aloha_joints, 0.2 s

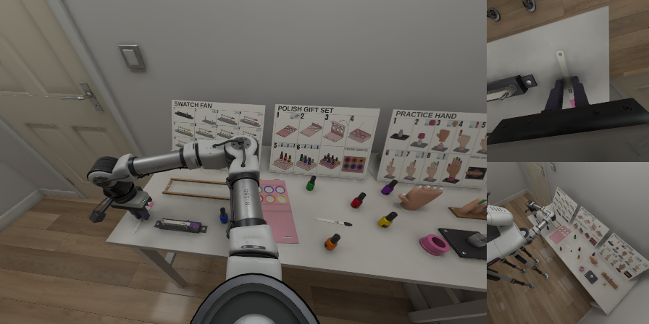R joints -6 95 -93 106 -86 86 -70, 497 417 12, 0 0 -100, -3 100 0, 19. Torso joints 525. Base. Camera 252 12 544, 73 11 -67, 15 -99 0
[-0.097, 1.664, -1.617, 1.847, -1.494, 1.503, -1.230, 0.17, 0.525, 0.000, 0.000, 0.000]

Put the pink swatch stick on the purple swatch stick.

[-0.097, 1.660, -1.621, 1.847, -1.498, 1.500, -1.230, 0.00, 0.525, 0.000, 0.000, 0.000]
